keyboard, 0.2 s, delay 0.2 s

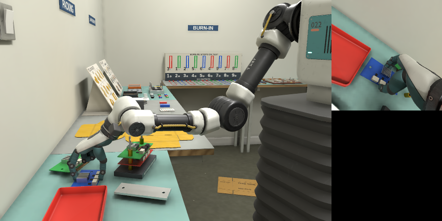R -225 373 776, -7 100 -1, -100 -7 -2, 55, tips 15 12 124, 24 82 126, 7 82 126, -10 42 56, -22 42 51. Base. Camera 1190, 0 22 97, 100 0 0

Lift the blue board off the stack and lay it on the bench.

> z5 thumb -2 -13 1 index 0 8 0 middle 0 8 1
